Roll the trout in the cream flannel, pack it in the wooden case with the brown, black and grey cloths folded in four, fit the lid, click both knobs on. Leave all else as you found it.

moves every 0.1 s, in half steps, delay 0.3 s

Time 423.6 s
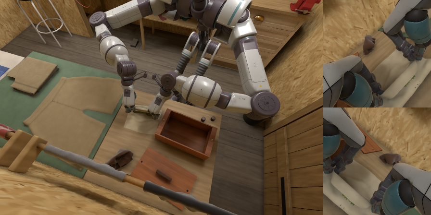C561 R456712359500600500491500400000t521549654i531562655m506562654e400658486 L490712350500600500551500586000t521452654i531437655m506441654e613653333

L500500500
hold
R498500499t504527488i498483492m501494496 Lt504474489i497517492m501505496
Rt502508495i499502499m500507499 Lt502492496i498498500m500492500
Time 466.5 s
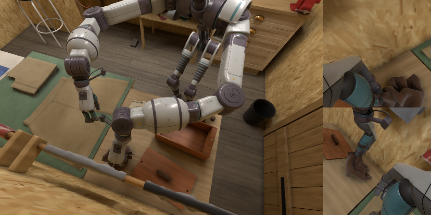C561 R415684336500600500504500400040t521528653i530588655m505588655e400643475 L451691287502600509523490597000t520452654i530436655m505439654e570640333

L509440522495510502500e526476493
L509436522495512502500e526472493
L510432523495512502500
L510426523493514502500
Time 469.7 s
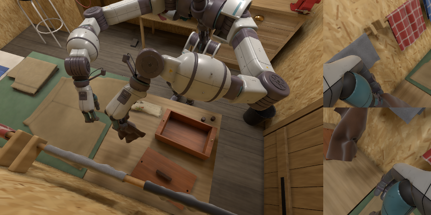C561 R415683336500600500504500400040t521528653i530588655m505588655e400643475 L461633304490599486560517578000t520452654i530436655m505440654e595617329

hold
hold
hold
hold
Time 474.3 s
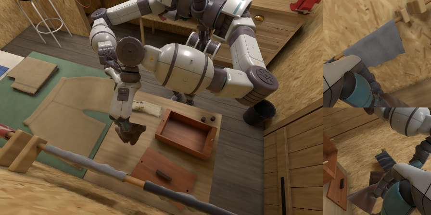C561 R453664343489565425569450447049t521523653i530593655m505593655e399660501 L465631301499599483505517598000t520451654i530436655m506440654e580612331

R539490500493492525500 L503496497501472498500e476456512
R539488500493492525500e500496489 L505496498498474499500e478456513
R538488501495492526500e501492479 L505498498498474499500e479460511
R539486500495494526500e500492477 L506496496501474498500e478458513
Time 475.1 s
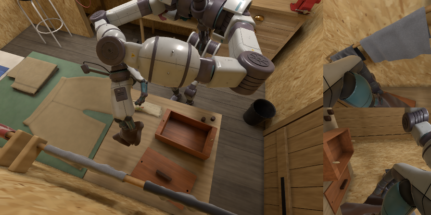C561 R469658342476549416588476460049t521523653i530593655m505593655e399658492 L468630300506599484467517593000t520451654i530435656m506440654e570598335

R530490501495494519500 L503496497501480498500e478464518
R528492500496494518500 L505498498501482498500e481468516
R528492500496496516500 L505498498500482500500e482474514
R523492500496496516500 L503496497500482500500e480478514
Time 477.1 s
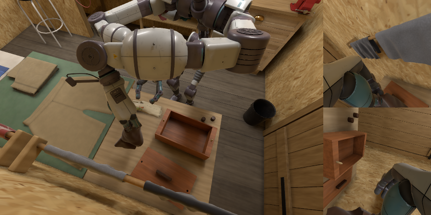C561 R481653342471534411595500470049t521523653i530593655m505593655e400655483 L470628299511599486441517579000t520451654i530436655m506439654e561583343

R496506500496496500500
R489512502492492499500
R485514501492488499500
R483514500489486500500
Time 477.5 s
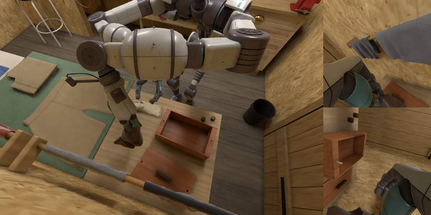C561 R481653342472533410596500471049t521523653i530593655m505593655e400655484 L470628299511599486441517579000t520451654i530436655m506439654e561583343

R484516498487486500500
R484516496487484500500
R483516494487482501500
R484514492485482499500
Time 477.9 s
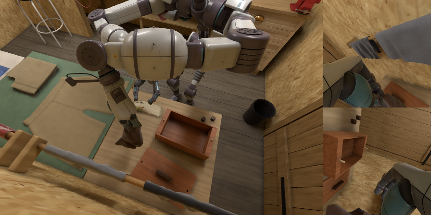C561 R478656342481526405598497480049t521523653i530593655m505593655e398654490 L470628299511599486441517579000t520451654i530436655m506439654e561583343

R486510491487486500500
R486508491489488500500
R488508491490488498500e497390480
R485508488489484500500e504410474 L501500498
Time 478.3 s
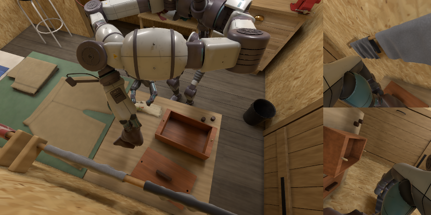C561 R475659340493515401600496493050t521523653i530593655m505593655e395639493 L470628299511598486441517579000t520451654i530436655m506439654e561583343

R487510484487480501500e506430466
R484510479485480501500e511452459 Le502500501
R484510475483480500500
R486504474483478500500
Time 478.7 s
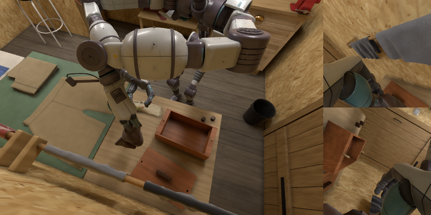C561 R473661337507505400600496507050t521523653i530593655m505593655e396619487 L470629299511599487441517579000t520451654i530436655m506439654e561583343

R490514477485478501500
R486506474483480500500
R487506472483482500500
R492504471487484500500e515508454
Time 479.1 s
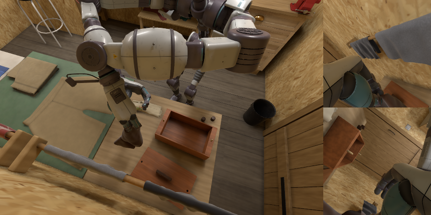C561 R471661333522493403598497522050t521523653i530593655m505593655e398616478 L470629299511598486441517579000t520451654i530436655m506439654e561583343

R496500471489488500500e516502457
R505496465
R513494460
R517492461
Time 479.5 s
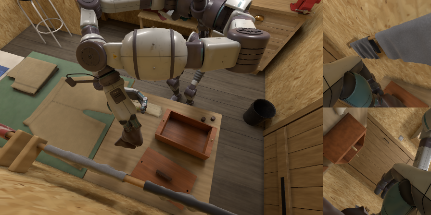C561 R469661327534483407594500534050t521523653i530593655m505593655e401618468 L470628298511598486441517579000t520451654i530436655m506439654e561582343

R514492463
R513492466
R511494470
R510496474
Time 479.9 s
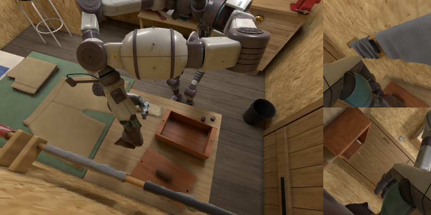C561 R472660318534483408594500535050t521523653i530593655m505593655e405619460 L470629298511598486441517579000t520451654i530436655m506439654e561582343

R508496478e510496478
R506496485
hold
hold
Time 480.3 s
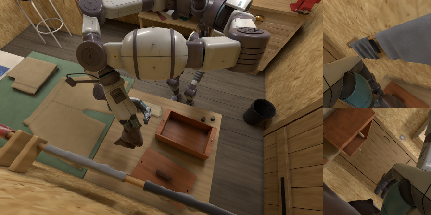C561 R474659312534483408594500534050t521523653i530593655m505593655e407619455 L470628298511598486441517579000t520451654i530436655m506439654e561583343

hold
hold
hold
hold
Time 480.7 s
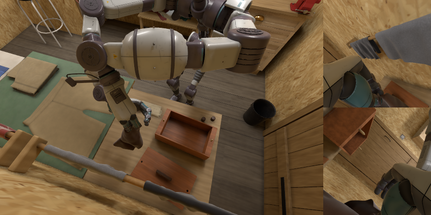C561 R475658312534483408594500534050t521523653i530593655m505593655e408619454 L470628299511598486441517579000t520451654i530436655m506439654e561583343

hold
hold
hold
hold
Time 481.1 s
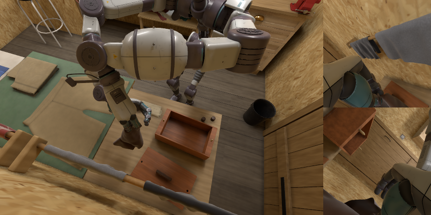C561 R475659312534483407594500534050t521523653i530593655m505593655e408619454 L470629298511599486441517579000t520451654i530436655m506439654e561583343

hold
hold
hold
hold
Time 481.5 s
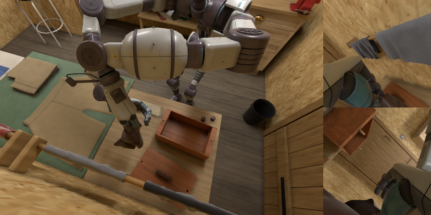C561 R475659312534483407594500534050t521523653i530593655m505593655e408619454 L470629298511599486441517579000t520451654i530436655m506439654e561583343

hold
Rt500504500i500497500m500497500
Rt500507500i500494500m500495500
Rm500495500
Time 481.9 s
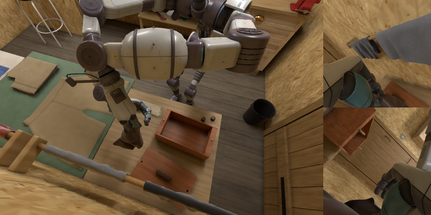C561 R475659312534483407594500534049t521523653i530593655m505593655e408619454 L470629298511599486441517579000t520451654i530436655m506439654e561583343

Rt500505500i500494500m500495500
Rt500504500i500494500m500495500
Rt500504500i500494500m500495500
Rt500504500i500494500m500495500
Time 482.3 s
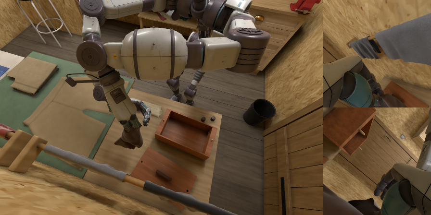C561 R475659312534483407594500534037t522530653i530587655m505587655e408619454 L470629298511599486441517579000t520451654i530436655m506439654e561583343

Rt500505500i500494500m500495500
Rt500505500i500494500m500494500
Rt500505500i500494500m500494500
Rt500505500i500494500m500494500
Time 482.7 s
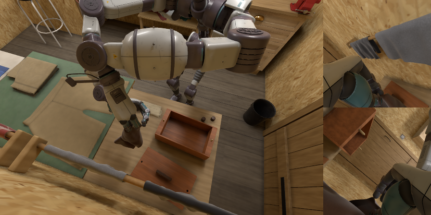C561 R475659312534483407594500534023t522536654i529578655m506580655e408619454 L470629298511599486441517579000t520451654i530436655m506439654e561583343

Rt500505500i500494500m500494500
Rt500505500i500494500m500494500
Rt499505500i500493500m500494500
Rt499505500i500493500m500494500
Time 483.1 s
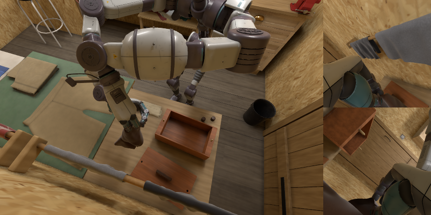C561 R475659312534483407594500534011t522541654i529571655m506573655e408619454 L470629298511599486441517579000t520451654i530436655m506439654e561583343

Rt500506500i500493499m500494500
Rt500506500m500494500
Rt500507499m500495499
Rt500506498i500495498m500498499
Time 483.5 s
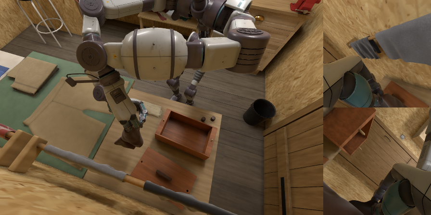C561 R475659312534483407594500534000t521546654i530565655m505565655e408619454 L470629298511599486441517579000t520451654i530436655m506439654e561583343

Rt502519494i499486495m501494497
Rt504531488i499478491m501490495
Rt505538482i498473487m501488493
hold
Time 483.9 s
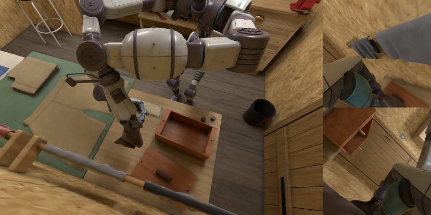C561 R475659312534483407594500534000t521548654i529564655m506562655e408619454 L470629298511599486441517579000t520451654i530436655m506439654e561583343

Rm502490494
Rm503492496
Ri497474488
hold
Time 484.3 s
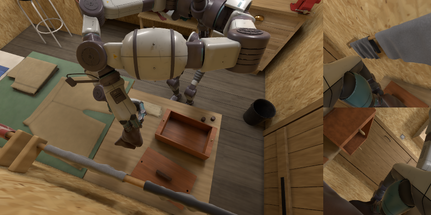C561 R475658312534483407594500534000t521550653i531563655m504558653e408619454 L470629299511599486441517579000t520451654i530436655m506439654e561583343

Rt504536483m501491495
hold
hold
Lt505471487i498520491m501504496
